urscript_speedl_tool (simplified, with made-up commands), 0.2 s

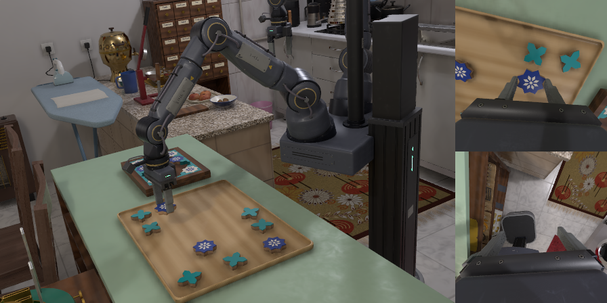R 181 377 1986, 0 100 0, 64 0 77, 110. L -247 620 1220, 0 100 -1, -56 0 83, 56. Base. Camera 694, -4 36 93, 99 11 0

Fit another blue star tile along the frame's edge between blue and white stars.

right: speedl(in_tool([0.000, 0.000, 0.000, 0.00, 0.00, 0.00]), a=5)
right: rq_move(0)
left: speedl(in_tool([-0.135, 0.186, 0.000, 0.01, -0.01, -0.15]), a=5)
left: rq_move(134)
set_base([0.000, 0.000, 0.00])
